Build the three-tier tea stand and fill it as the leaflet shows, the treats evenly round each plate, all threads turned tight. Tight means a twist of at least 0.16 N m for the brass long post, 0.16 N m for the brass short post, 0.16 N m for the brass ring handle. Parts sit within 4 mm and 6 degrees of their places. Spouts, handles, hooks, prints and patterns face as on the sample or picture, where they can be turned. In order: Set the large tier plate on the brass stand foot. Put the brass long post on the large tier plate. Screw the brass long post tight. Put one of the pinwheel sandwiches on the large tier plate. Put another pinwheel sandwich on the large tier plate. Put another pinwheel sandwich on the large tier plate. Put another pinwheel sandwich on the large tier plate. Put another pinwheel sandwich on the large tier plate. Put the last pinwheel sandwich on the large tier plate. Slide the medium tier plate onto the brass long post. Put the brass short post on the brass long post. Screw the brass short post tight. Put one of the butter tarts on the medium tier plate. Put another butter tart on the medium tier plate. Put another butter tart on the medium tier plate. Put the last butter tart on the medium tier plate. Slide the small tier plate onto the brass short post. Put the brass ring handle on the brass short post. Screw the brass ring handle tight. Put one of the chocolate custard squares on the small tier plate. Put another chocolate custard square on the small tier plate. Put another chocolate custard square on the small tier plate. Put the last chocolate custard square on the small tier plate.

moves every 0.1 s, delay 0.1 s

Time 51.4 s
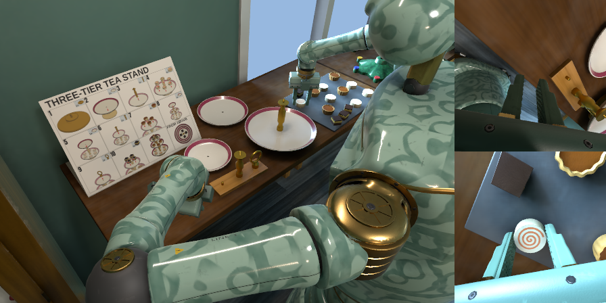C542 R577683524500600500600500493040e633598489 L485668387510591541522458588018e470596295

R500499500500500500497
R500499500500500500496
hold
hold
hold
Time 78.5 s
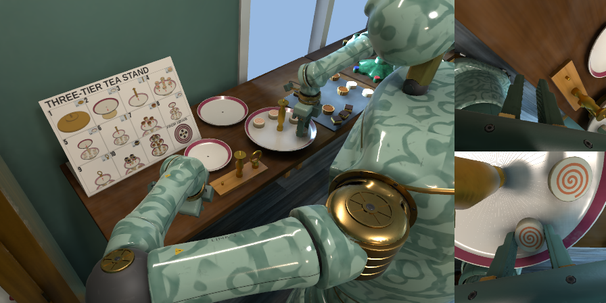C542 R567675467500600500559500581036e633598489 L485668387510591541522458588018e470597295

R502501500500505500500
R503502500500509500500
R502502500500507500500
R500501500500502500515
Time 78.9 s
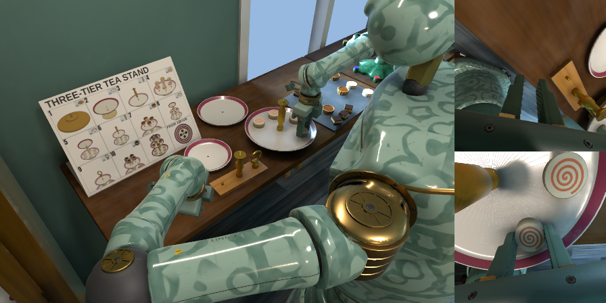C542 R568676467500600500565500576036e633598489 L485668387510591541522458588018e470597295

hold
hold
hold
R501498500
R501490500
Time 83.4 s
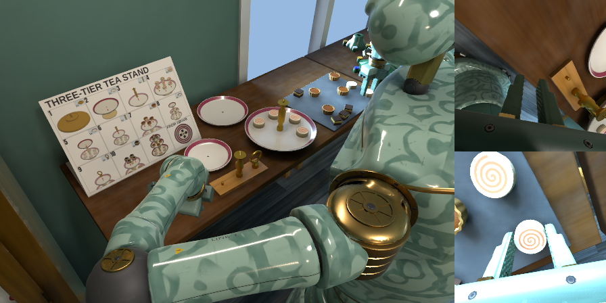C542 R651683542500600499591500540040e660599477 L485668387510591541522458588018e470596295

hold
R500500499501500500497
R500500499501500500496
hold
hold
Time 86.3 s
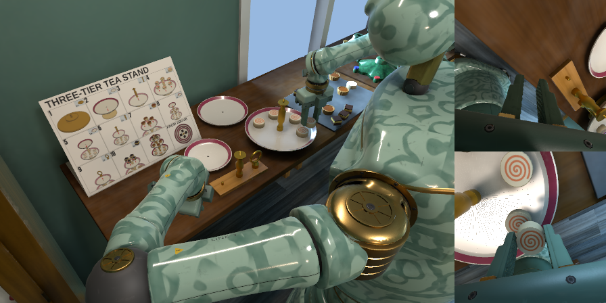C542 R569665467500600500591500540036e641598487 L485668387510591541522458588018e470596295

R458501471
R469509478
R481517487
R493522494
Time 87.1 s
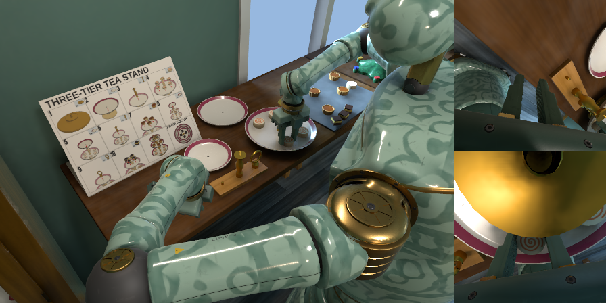C542 R552675455500600500591500540036e613603491 L485668387510591541522458588018e470596295

hold
hold
hold
R500500501500508500500 L492500496
R499500502500515500500 L482500492
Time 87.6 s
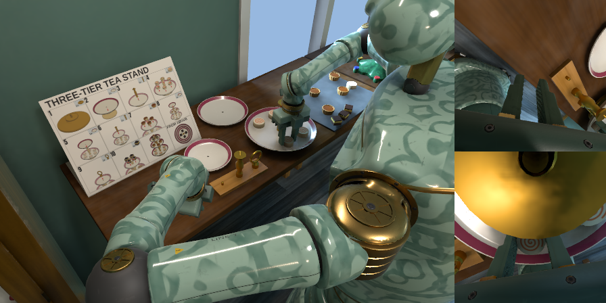C542 R552675455500600500591500540036e613603491 L485668387510591541522458588018e470596295

R499500501501518500500 L471500487
R499500501501516500500 L464500484
R499501501500510500500 L462500483
R500501500 L463499484
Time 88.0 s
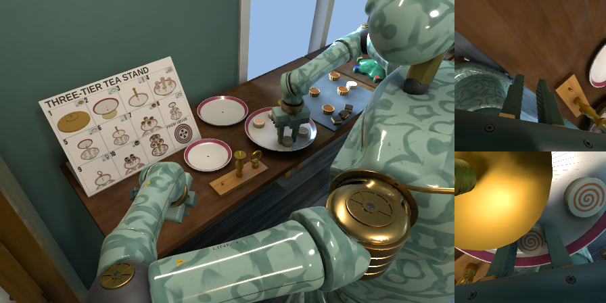C542 R552675456500600500598500518036e613603491 L473668382510591541522458588018e472597290

L471499487
R501500500500499500515 L481500491
L491500495
R500500500500500500500
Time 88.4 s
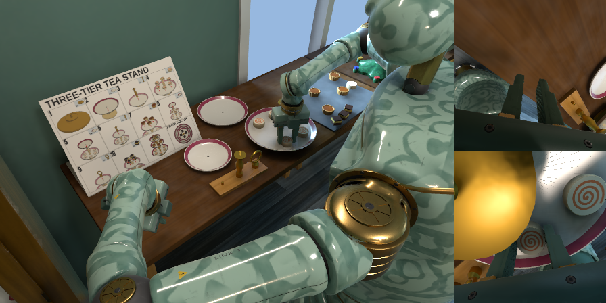C542 R552676456500600500599500515036e613603491 L460668377510591541522458588018e473597287

hold
R500498500
R501491500
R501482499
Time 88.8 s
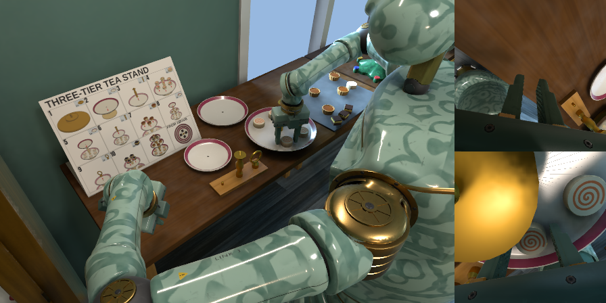C542 R552676456500600500599500515051e613603491 L460668376510591541522458588018e473597286

R503479497
R508479495
R516478490
R522478485
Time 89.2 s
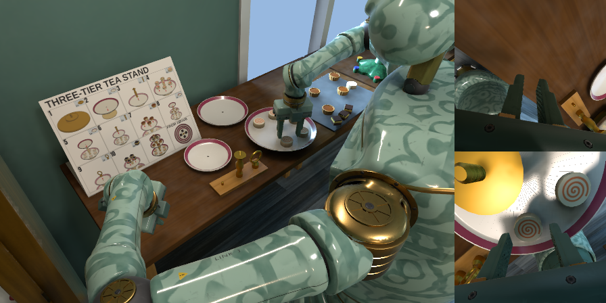C542 R553668455500600500599500515051e615599491 L460668376510591541522458588018e473597286

R521482486
R516487490
R509494494
R503498498
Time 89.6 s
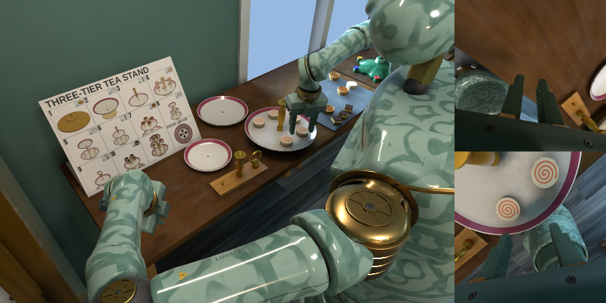C542 R562660450500600500599500515051e620595491 L460668376510591541522458588018e473597286

hold
hold
hold
B500495501
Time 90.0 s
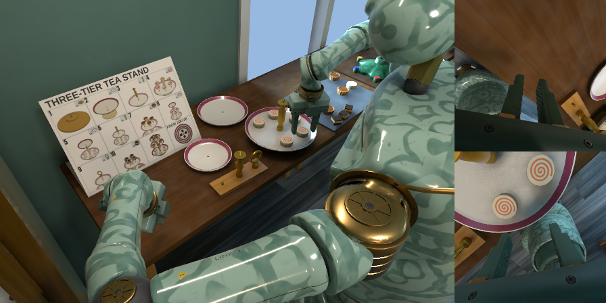C542 R562659449500600500599500515051e621595491 L460668376510591541522458588018e473597286

B500486501
B501476502
B501467503
B501460505
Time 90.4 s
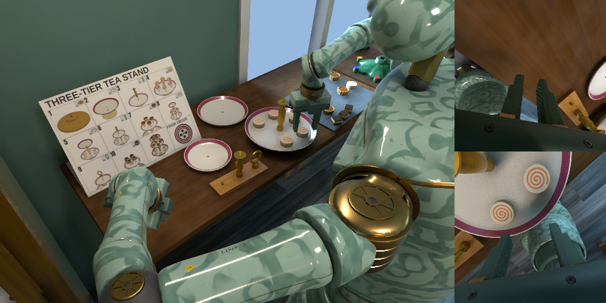C542 R565659453500600500599500515051e623595496 L462668380510591541522458588018e476597291

B501453505
B502448506
B502443506
B502441506
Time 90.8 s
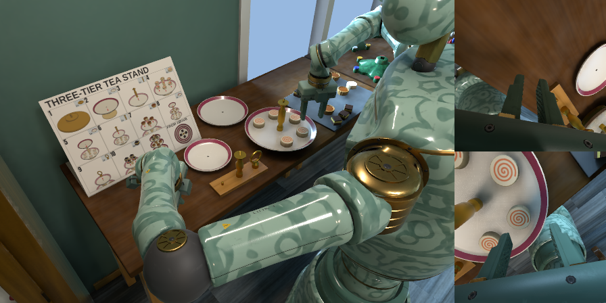C542 R574659469500600500599500517051e631595513 L473668395509591541520458588018e487597305

B502441506
B502443506
B501446506
B501450505
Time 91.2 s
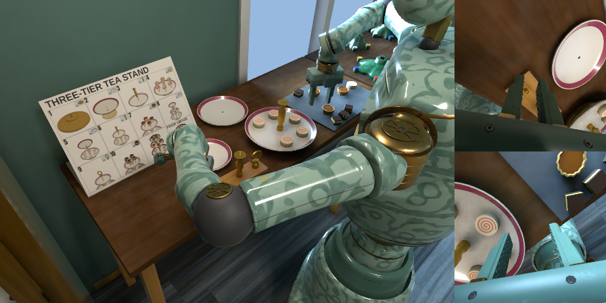C542 R585659491500600500598500519051e642595535 L485668414509591541519458589018e502597325

B501456504
B501464504
B501473503
B501482502
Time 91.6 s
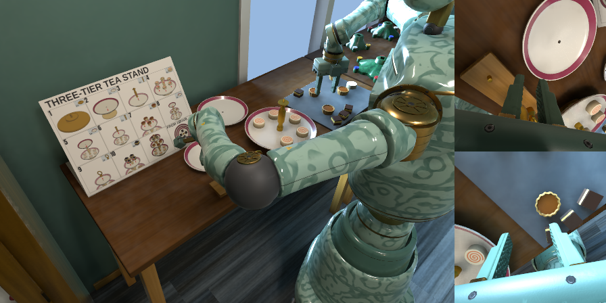C542 R594659507500600500598500520051e650595552 L495668429508591541518458589018e513597340

B500492501
hold
hold
hold
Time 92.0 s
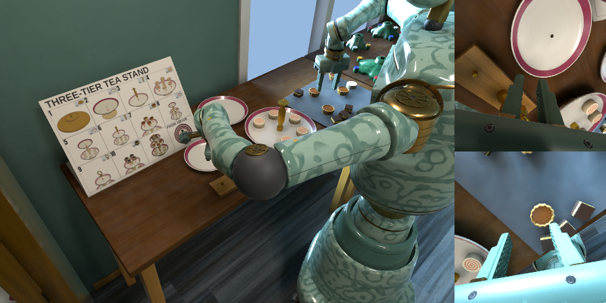C542 R596659511500600500598500521051e652595556 L497668433508591541517458589018e515597344

hold
R509502509
R518505519
R527508529
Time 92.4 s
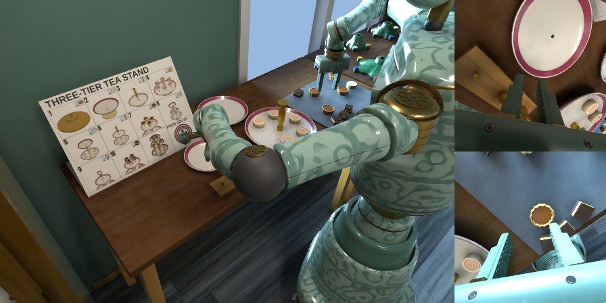C542 R598660513500600500598500521051e658596556 L497668433508591542517458589018e515597344

R533510536
R535510539
R536510540
R535510540
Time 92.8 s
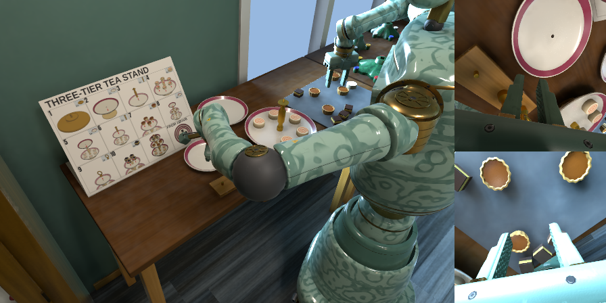C542 R610664527500600500598500521051e677596551 L497668433508591542517458589018e515597344

R535511540
R536511539
R535510539e528500480
R534510538e523501482
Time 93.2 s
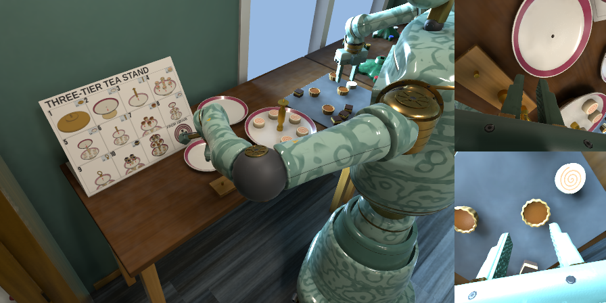C542 R625669544500600500598500520051e696595541 L497668433508591542517458589018e515597344

R530510534e517501486
R521513524e510502492
R512514513
R505509505
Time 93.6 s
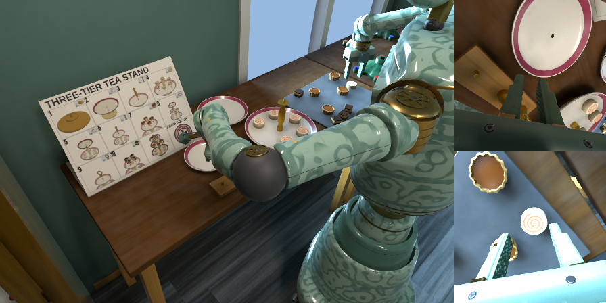C542 R638674558500600500598500521051e703596535 L497668433508591542517458589018e515597344

R501503501
hold
hold
hold
hold
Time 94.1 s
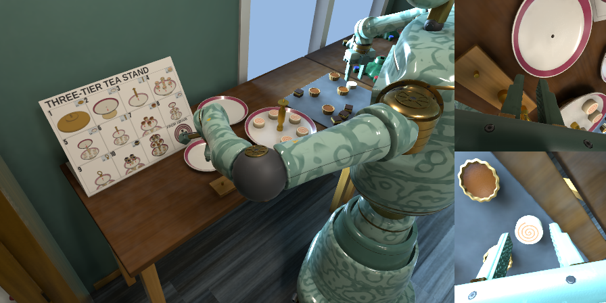C542 R639676559500600500598500521051e703596535 L497668433508591542517458589018e515597344

R500500499500489500500
R500500499500477500500
R500499498500466500500
R500499498500458500500e501503499
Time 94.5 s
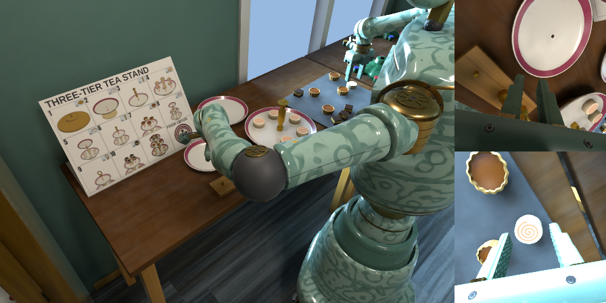C542 R639676559500600500591500542051e703596535 L497668433508591542517458589018e515597344

R500499498499455500500
R500500498499456500500
R500500498500464500500
R500500499500474500500
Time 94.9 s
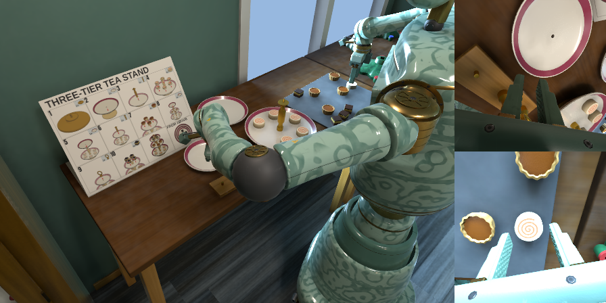C542 R639676558500600500547500588051e703596535 L497668433508591541517458589018e515597344

R500500499500487500500
hold
hold
R501499500500500500500
Re503503498
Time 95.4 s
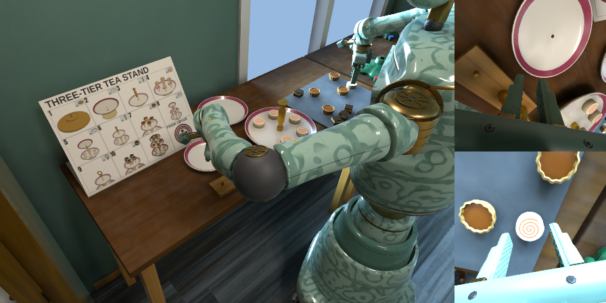C542 R639676558500600500531500595051e703596535 L497668433508591542517458589018e515597344

hold
hold
R499507500
R499515500
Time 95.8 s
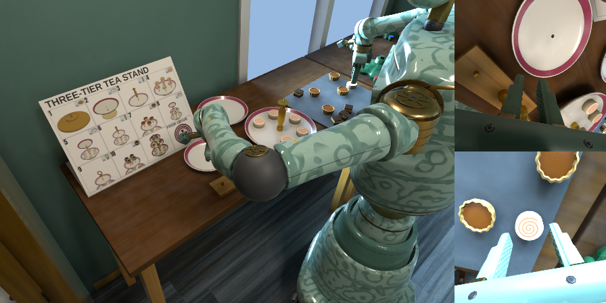C542 R639676558500600500531500595051e703597534 L497668433508591542517458589018e515597344

R500517500
R500514500500500500497
R500508499500500500496
R500504499
